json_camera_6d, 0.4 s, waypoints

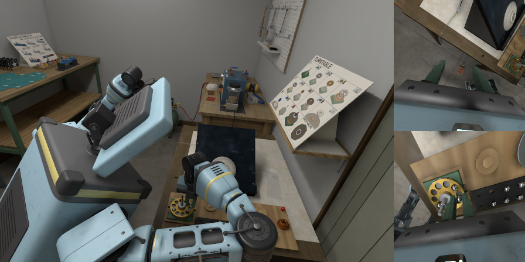R -25 292 844, -9 86 51, 98 16 -11, 15. L -215 -87 1044, 34 75 56, 25 51 -83, 65. Base. Camera 756, 8 -86 -51
{"right": {"position": [-0.025, 0.292, 0.844], "rotation": [0.178, -0.491, 0.853, 0.980, 0.164, -0.110], "gripper": 0.015}, "left": {"position": [-0.215, -0.087, 1.044], "rotation": [0.908, -0.419, 0.012, 0.245, 0.507, -0.826], "gripper": 0.065}, "base": [0.000, 0.000, 0.000]}

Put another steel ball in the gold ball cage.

{"right": {"position": [-0.026, 0.301, 0.849], "rotation": [0.177, -0.484, 0.857, 0.980, 0.162, -0.112], "gripper": 0.013}, "left": {"position": [-0.215, -0.087, 1.044], "rotation": [0.908, -0.419, 0.012, 0.245, 0.507, -0.826], "gripper": 0.065}, "base": [0.000, 0.000, 0.000]}
